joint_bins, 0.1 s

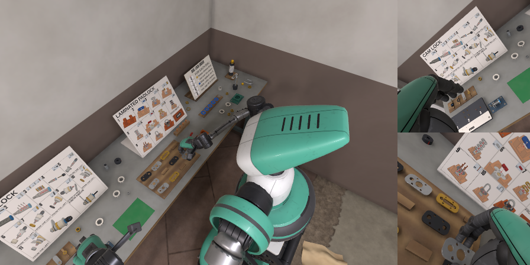R joints 73 43 -88 118 29 -77 80, 482 -79 74, 4 -1 -100, 100 0 4, 27, tips 15 25 124, 24 67 125, 7 67 125, -10 40 58, -21 40 53. L joints -1 67 63 114 81 -111 3, 328 498 381, 0 0 -100, -100 0 0, 96, tips 15 12 123, 21 -106 124, 4 -106 125, -13 -107 122, -28 -104 102. Torso joints 254. Base. Camera 12 469 1127, 37 -52 -77, -82 -57 0

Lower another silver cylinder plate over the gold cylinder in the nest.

128 142 129 130 131 138 121 33 128 128 128 128 128 128 128 128 128 128 129 127 128 128 128 128 128 128 128 128 128 128 255 128 128 128 128 128 128 128 128 128 128 128 128 128 128 128 128 128 128 128
